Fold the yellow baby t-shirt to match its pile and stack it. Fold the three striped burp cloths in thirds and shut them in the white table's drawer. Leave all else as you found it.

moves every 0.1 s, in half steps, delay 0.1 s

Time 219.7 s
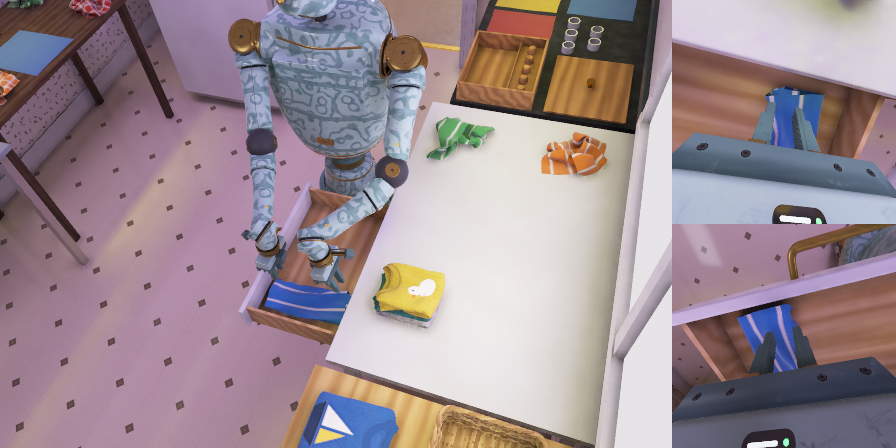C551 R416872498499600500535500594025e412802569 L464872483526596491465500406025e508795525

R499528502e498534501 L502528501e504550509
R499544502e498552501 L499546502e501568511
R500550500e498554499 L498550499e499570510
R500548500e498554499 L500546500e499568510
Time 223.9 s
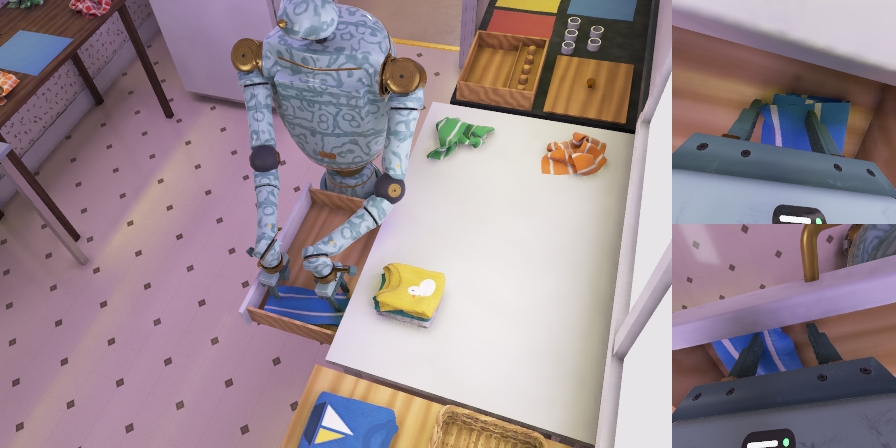C551 R415892496500600500535500594062e411816566 L464893483525596490465499406061e505818530

R499480502 L501476502
R501468502 L501464502
R501462504 L499458504
R501466504499498502500 L501464504501500498500
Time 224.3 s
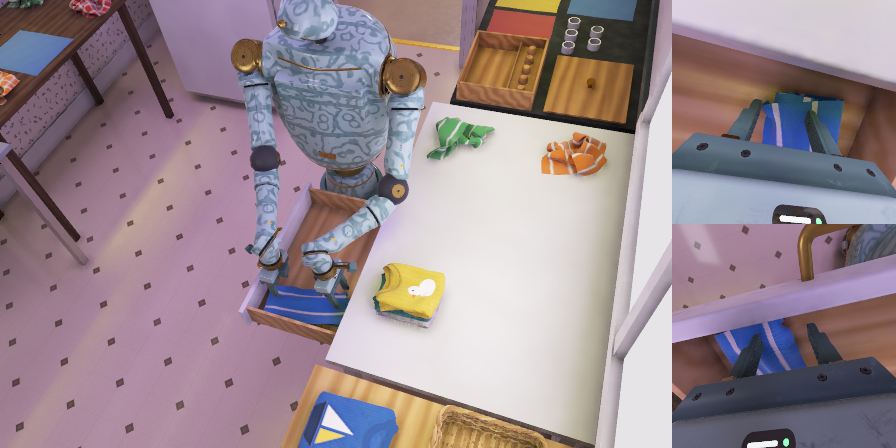C551 R415887497500600500535500594062e411818567 L464887483525596490465499406062e508819530

R501478504 L501474502
R502488501
L500496500
hold
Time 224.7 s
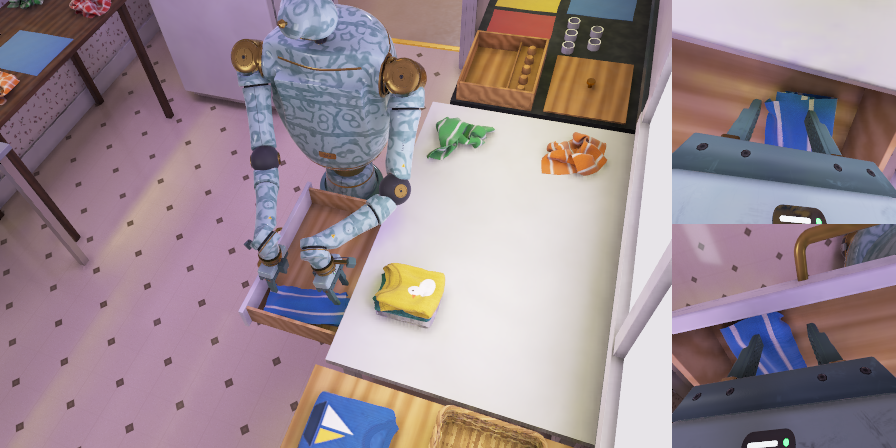C551 R415883497500600500534501594062e411820569 L464883483526596490465500406062e509819529

hold
R499496502 L499496502
R500486500e496486499 L500486500e496490505
R500472500e499464498 L500472500e490476512
R500454500e502448499 L500456500e489462518
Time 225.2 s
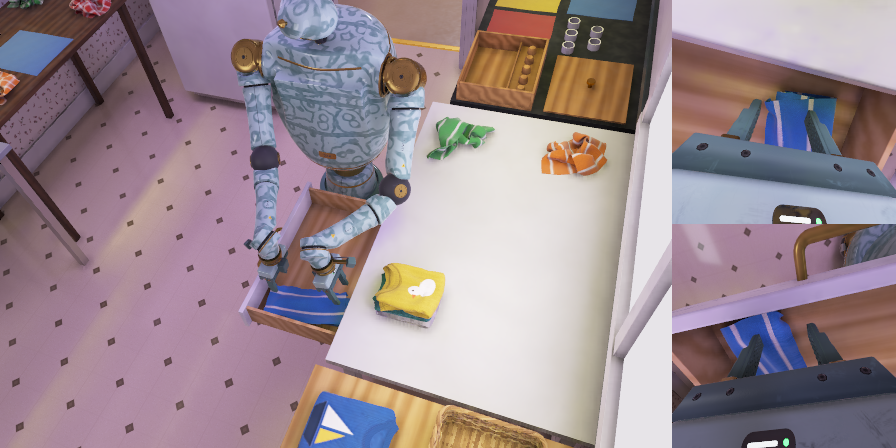C551 R415881497500600500534500594062e410817569 L464881483526596490465500406062e508816530

R499446502e502446501 L499446502e489460518
R499450502e502448501 L500448500e489460516
R499458502e504448499 L500458500e490460514
R502460501e504446499 L502460501e490460514
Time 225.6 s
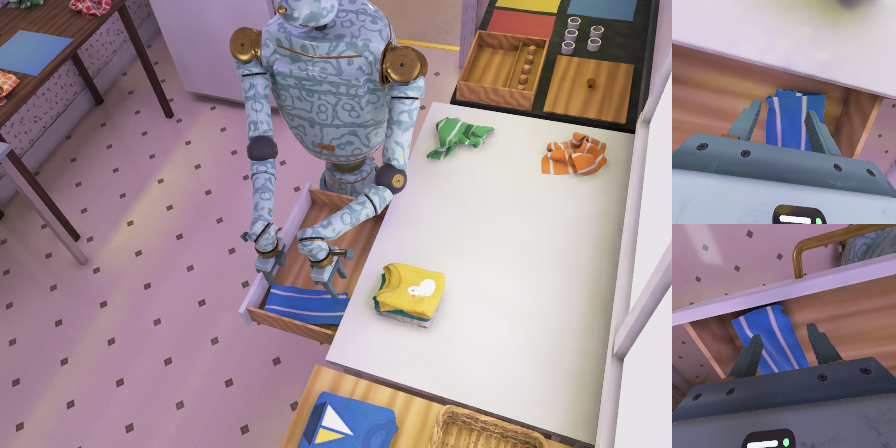C551 R415872497500600500534500594062e411808569 L464872483526596490465500406062e506810533

R502462501e503444497 L501462502e487460515
R501472502e504440495 L501472502e485458517
Re504462495 Le486476515
L500500500
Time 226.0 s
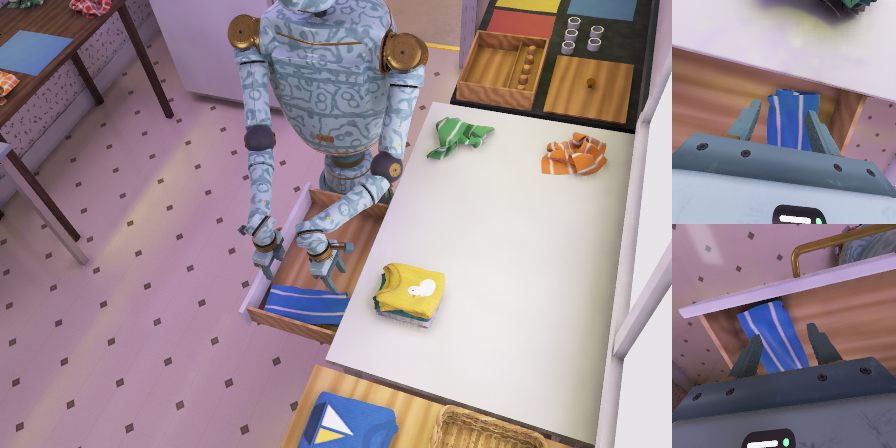C551 R415864497500600500534500594062e412794568 L464864483526596490465500406062e503800537

hold
hold
hold
hold
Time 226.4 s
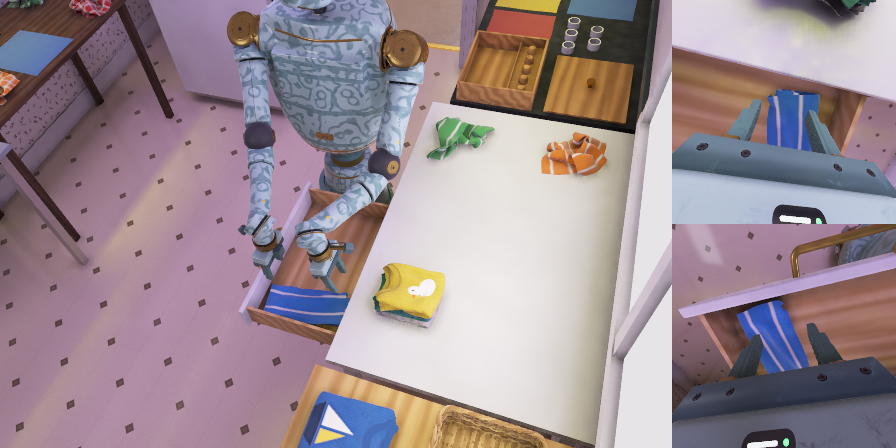C551 R415865497500600500534500594062e412795568 L464865483526596490465500406062e503800537

Le510492488
L498498501e517484476
Le518478472
L499498502e516476471
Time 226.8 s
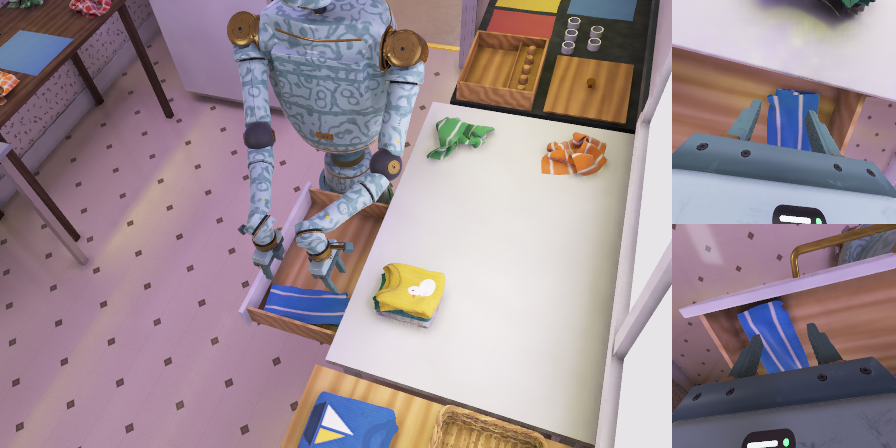C551 R415864497500600500534500594062e412795568 L464864483526596490465500406062e505799535

L501498502502500501500e514474473
L499500502e511472474
R501494504500500500472 L501494504502500501472e513474477
R504480516 L504480507e521484483
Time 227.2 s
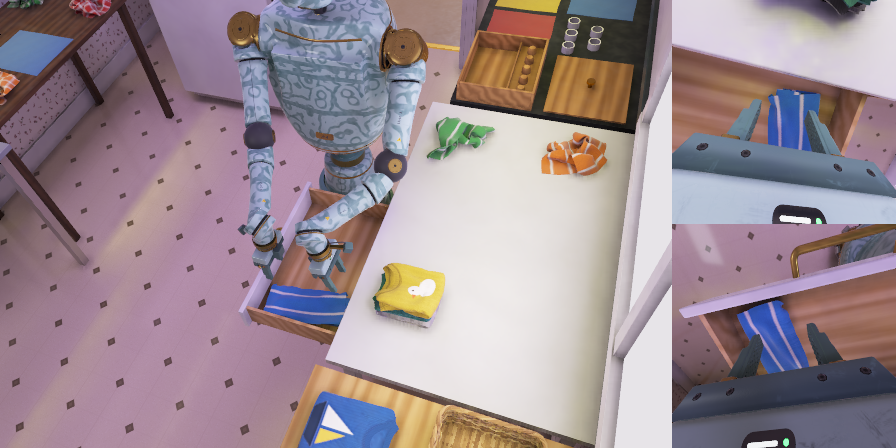C551 R415864497500600500534500594060e412795569 L464864483526596490465500406062e508792528

R509462527500502500500 L504462516e530492488
R515444542 L507446521
R517436550 L509438525
R520440555 L509438527
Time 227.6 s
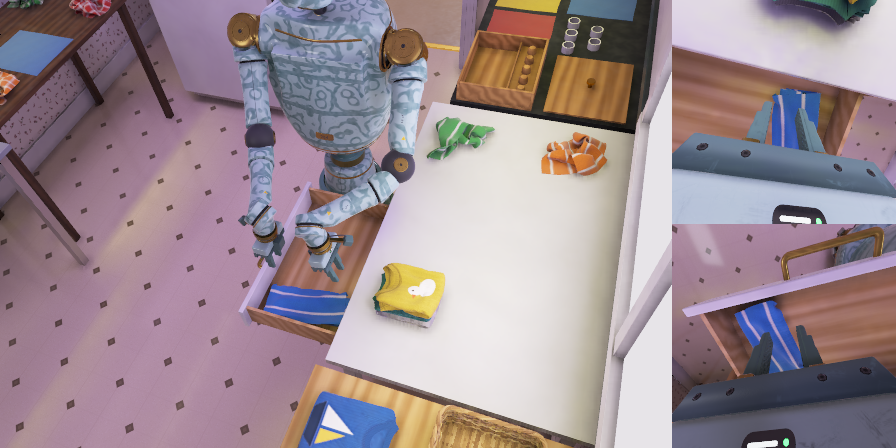C551 R417855504500600499535501594034e409804577 L465856486526596490465500406034e515791525

R522448554502504499500 L509444527501500502500e535482487
R522460554502512499500 L509454527503500505500e537482485
R525470553502520499500 L511460528504500507500e538486490
R527476551502528501500 L511464528506502510500
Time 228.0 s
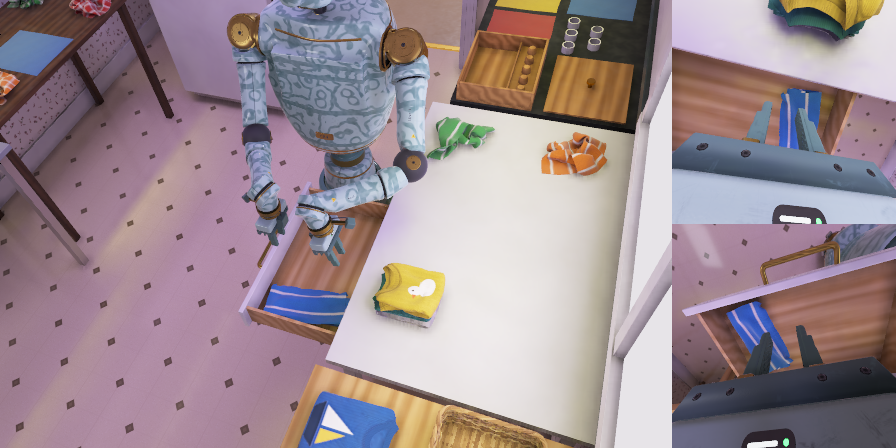C551 R421846514500600499538501592034e405808582 L466846491524597490465499406034e521788523

R530474548502530501500 L511464526507504512500
R535478545501532498500e484508514 L515468529506504514500
R538480544501532498500e486506513 L515470527506504514500
R540482544502532501500e488502507 L515474527507504512500
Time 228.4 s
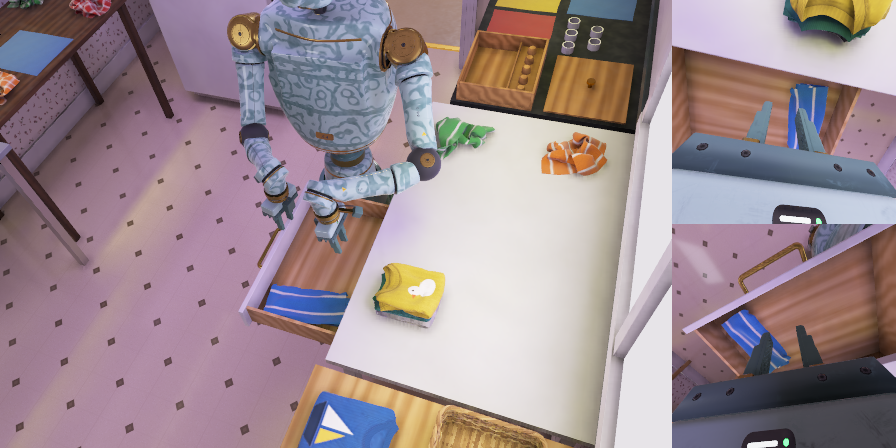C551 R427841524500600499556500583034e401811587 L469839497515599494463500407034e531786522

R540486542502532501500e485500502 L517476528507504512500
R545490540500532500500e484496498 L519482528504502514500
R544492535500530500500e487494496 L518486526505502512500
R534494528501522498500e493496496 L514492518504504509500
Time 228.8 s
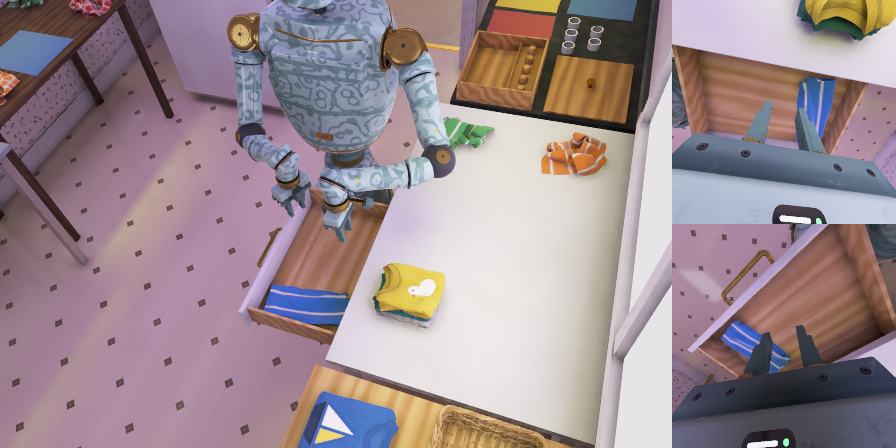C551 R437838534500600499576501565034e398811588 L473834504504600498460499408034e542785524

R522498519502514499500e497498497 L509496513504502507500
R510498509 L504498507
R503498503500502500500 L501498502
hold
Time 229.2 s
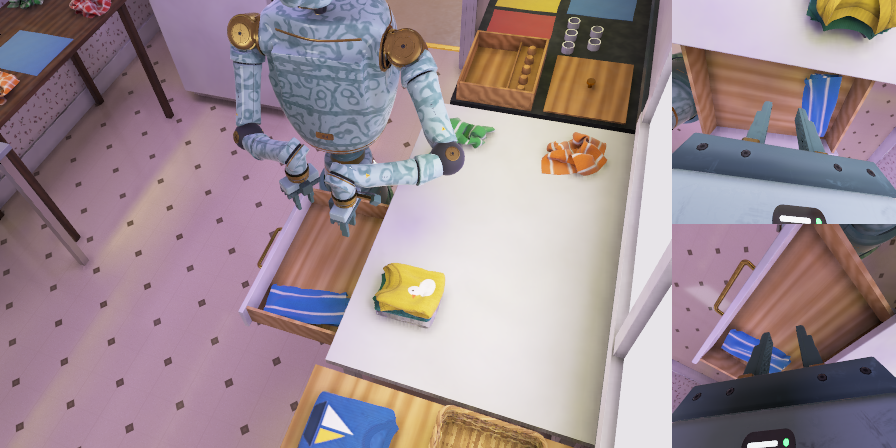C551 R441838537500600500581500558034e398811588 L475833506499600500459499409034e545786525

hold
hold
B500500504
B499500511
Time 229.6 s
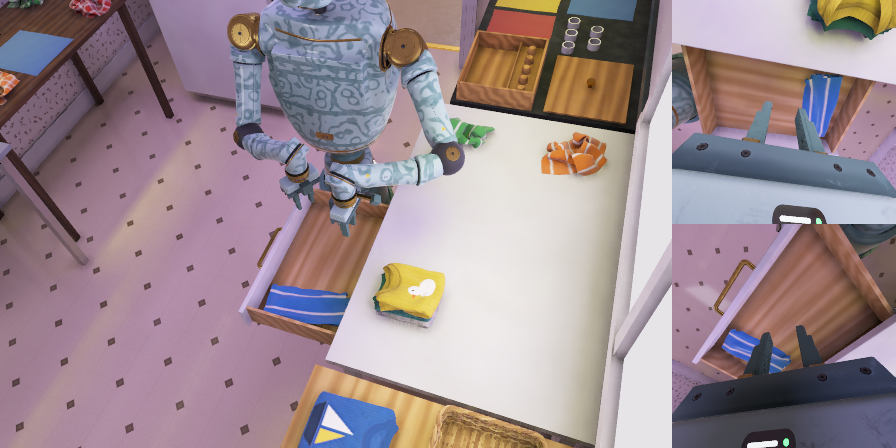C551 R441838537500600500581500558034e398811588 L475833506499600500459500409034e545786525

B498500519
B497500526
B497501533
B496501540
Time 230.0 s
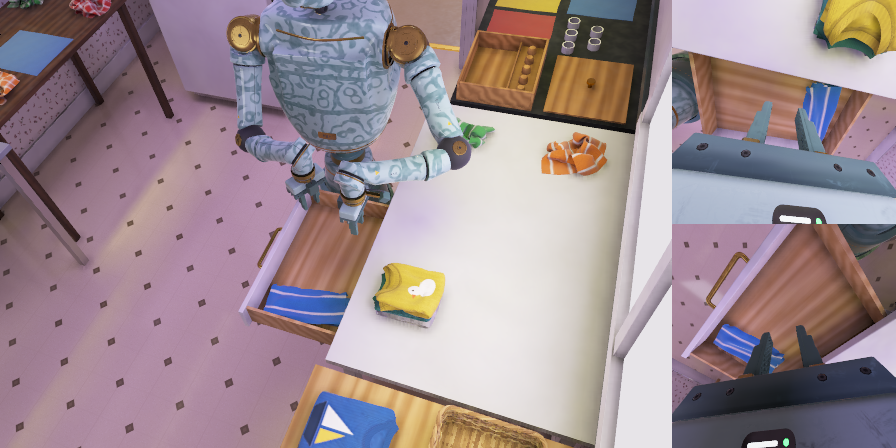C551 R447838536500600500577500563034e400811585 L482833507500600500465500406034e550786530

B495500547
B495500553
B494501558
B494501563
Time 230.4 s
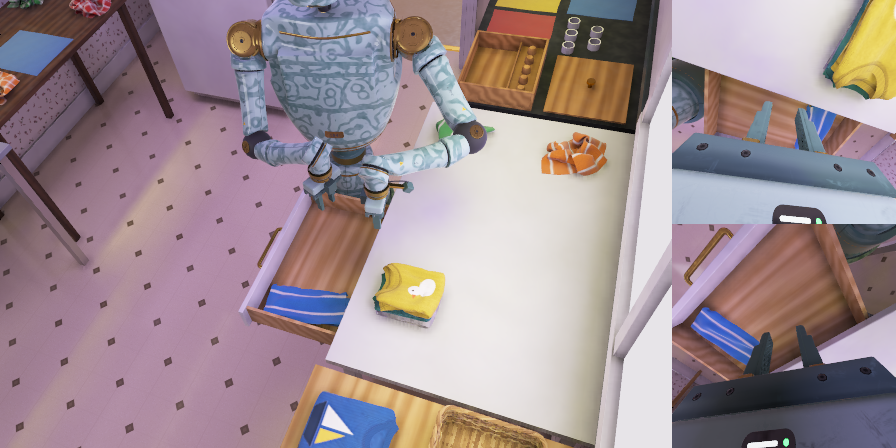C551 R460838536500600500568500574034e406811578 L499833512500600500479500402034e562786543

B493500568
B493500572
B492501576
B492501579
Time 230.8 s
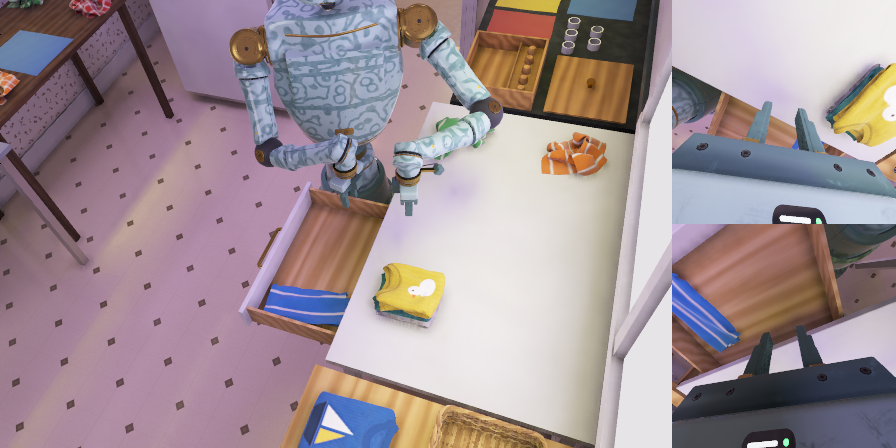C551 R478838538500600500551500586034e416811568 L521833523500600500499500400034e576786565

B492500582
B492500584
B491501586
B491501586
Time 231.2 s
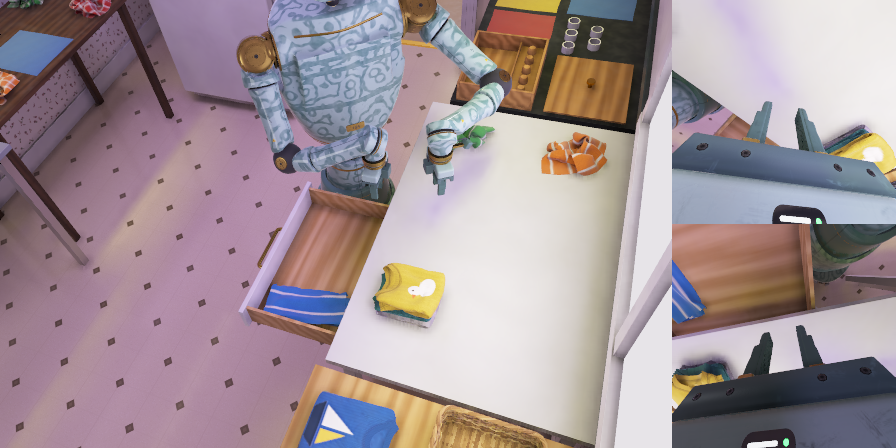C551 R501838547500600500526500597034e435811559 L547833544500600500527500404034e589786604

B491500586
B492500586
B492501585
B492501583
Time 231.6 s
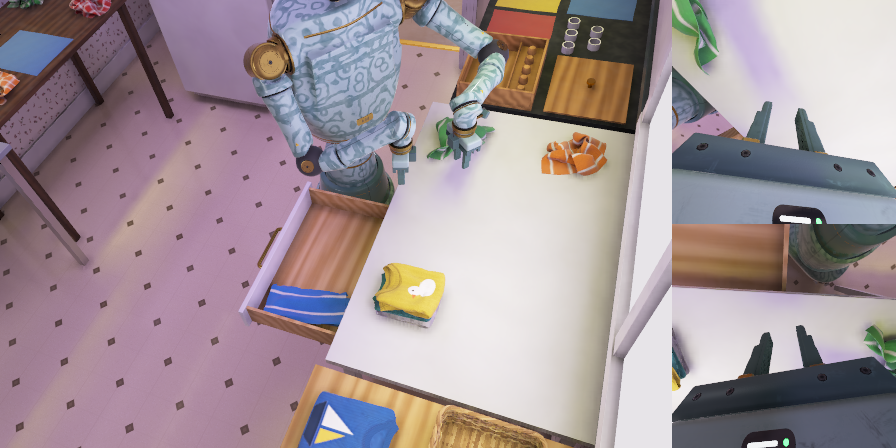C551 R517838559500600500504500600034e448811556 L563833566500600499547500412034e590786630

B492500580
B492500577
B492501574
B493501570
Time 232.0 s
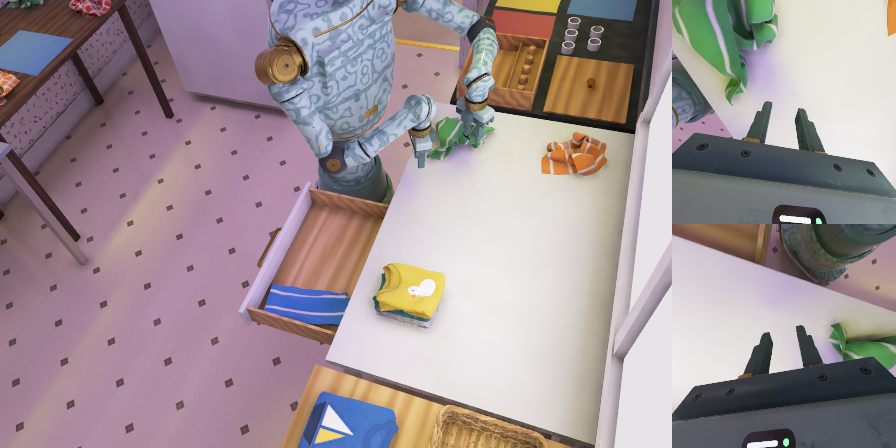C551 R533838577500600500478500597034e469811556 L574833596500600499569500427034e584786668

B494500565
B494500560
B494501554
B495501548
